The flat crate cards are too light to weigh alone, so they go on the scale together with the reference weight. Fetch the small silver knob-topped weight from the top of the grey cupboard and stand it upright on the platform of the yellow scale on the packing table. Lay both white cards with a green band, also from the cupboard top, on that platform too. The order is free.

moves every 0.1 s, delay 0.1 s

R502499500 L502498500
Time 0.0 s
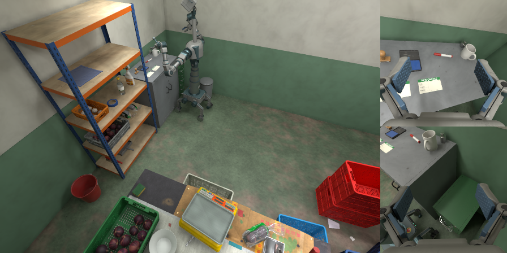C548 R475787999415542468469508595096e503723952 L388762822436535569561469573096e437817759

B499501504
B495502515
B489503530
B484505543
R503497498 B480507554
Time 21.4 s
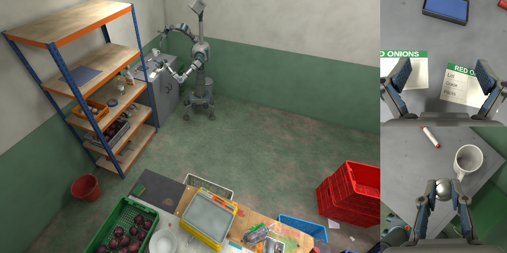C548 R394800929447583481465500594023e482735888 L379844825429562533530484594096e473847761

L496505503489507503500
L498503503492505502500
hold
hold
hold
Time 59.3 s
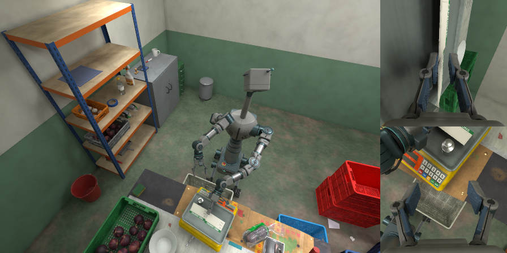C548 R519817417508583445401500485075e572760503 L536857362457549424476413458016e628831446

L515490519500500500514
L519483521
L524476522500500500529
L530471523e535492488
L533468523500501500516e536489489
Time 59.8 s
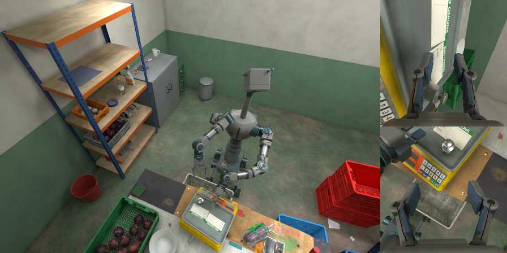C548 R519817417508583445401500485075e572760503 L543853371457549424476413458033e644832439

L534468522e534488491
L534468521500500500517
L534468521
L528471519
L521478514
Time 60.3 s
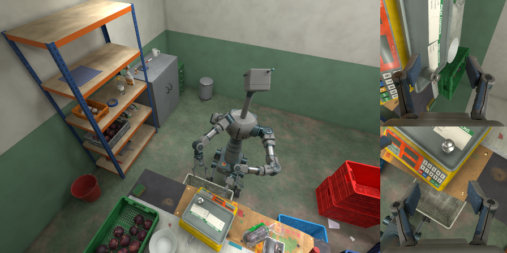C548 R519817416508583445401500485075e572760503 L563835385456548424476412458070e664826435

L512487508
L504494503
hold
hold
hold
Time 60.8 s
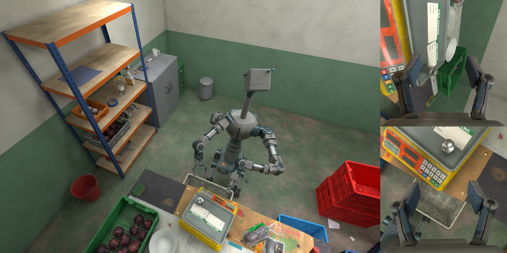C548 R519817416508583445401500485075e572760503 L569829388456549424476413458070e669824434

hold
hold
L499498501
hold
L499499501
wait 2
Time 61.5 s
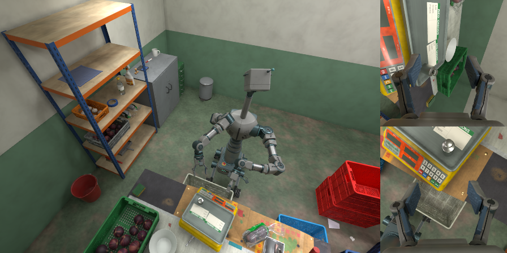C548 R519817417508583445401500485075e572760503 L569829388456548424476413458070e669824434

L500498501
hold
hold
hold
hold
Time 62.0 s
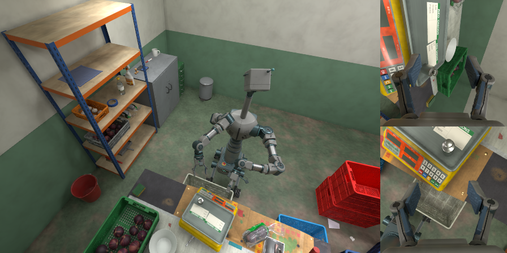C548 R519817416508583445401500485075e572760503 L569829388456549424476413458070e669824434

hold
hold
hold
hold
hold
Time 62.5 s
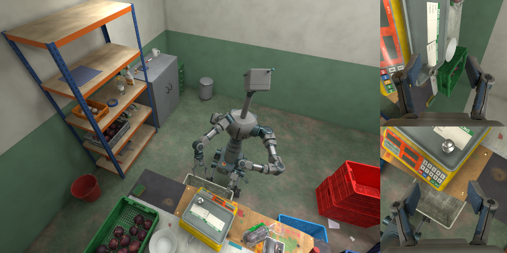C548 R519817416508583445401500485075e572760503 L569829388456548424476413458070e669824434

done
